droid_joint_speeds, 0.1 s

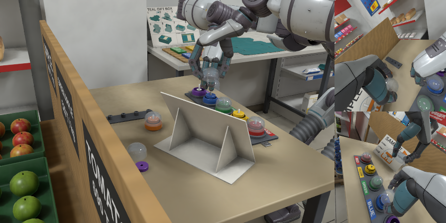R joints 131 48 -87 129 72 -66 46, 614 -21 91, 0 0 -100, 76 64 0, 46, tips 22 23 153, 30 91 155, 5 89 154. L joints 145 51 -93 119 80 -67 48, 698 91 175, 1 0 -100, -90 43 -1, 46, tips 21 -23 153, 30 -89 155, 5 -90 154. Torso joints 296. Base. Camera 1214 885 477, -38 -82 -43, -91 42 1

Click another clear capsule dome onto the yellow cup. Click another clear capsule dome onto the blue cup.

[0.00, 0.00, 0.00, 0.00, 0.00, 0.00, 0.00, 0.74, 0.000, 0.000, 0.000, 0.000, 0.000, 0.000, 0.000, 0.000, 0.000, -0.11, 0.47, 0.03, 0.51, -0.07, 0.09, -0.10, 0.74, 0.000, 0.000, 0.000, 0.000, 0.000, 0.000, 0.000, 0.000, 0.000, 0.001, 0.000, 0.000, 0.00]
